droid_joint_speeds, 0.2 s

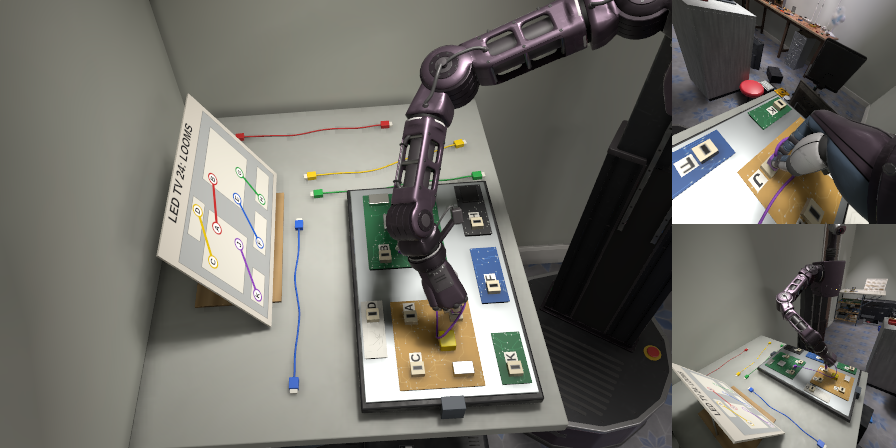R joints 52 54 -79 72 113 -52 -48, 458 -243 104, -30 10 -95, 58 81 -10, 0, tips 12 33 105, 14 43 105, 5 38 53, -9 36 47, -18 35 43. Torso joints 827. Base. Camera 1019 -71 1040, -50 -38 -78, -55 83 -6

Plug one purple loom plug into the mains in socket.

[0.00, 0.00, 0.00, 0.01, -0.01, 0.00, 0.01, 1.00, 0.000, 0.000, 0.000, 0.000, 0.000, 0.000, 0.000, 0.000, 0.000, 0.000, 0.000, 0.000, 0.000, 0.000, 0.000, 0.000, 0.000, 0.000, 0.00]
